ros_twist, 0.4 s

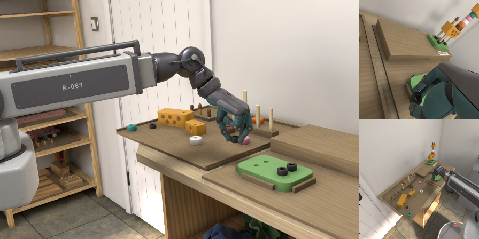R 641 -99 89, -1 1 -100, 77 -63 -1, 17, tips 15 31 122, 23 63 123, 6 63 123, -8 28 65, -17 31 57. Base. Camera 102 -1016 447, 37 89 -27, 91 -40 -6

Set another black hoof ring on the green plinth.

twist: {linear: {x: 0.021, y: -0.165, z: -0.022}, angular: {x: 0.00, y: 0.01, z: 0.33}}
gripper: {position: 0.002}
thumb: {thumb_x: 0.000, thumb_y: 0.000, thumb_z: 0.000}
index: {index_x: 0.000, index_y: 0.000, index_z: 0.000}
middle: {middle_x: 0.000, middle_y: 0.000, middle_z: 0.000}
ring: {ring_x: 0.000, ring_y: 0.002, ring_z: -0.002}
little: {little_x: 0.001, little_y: 0.000, little_z: -0.003}
cmd_vel: {linear: {x: 0.000, y: 0.000}, angular: {z: 0.000}}
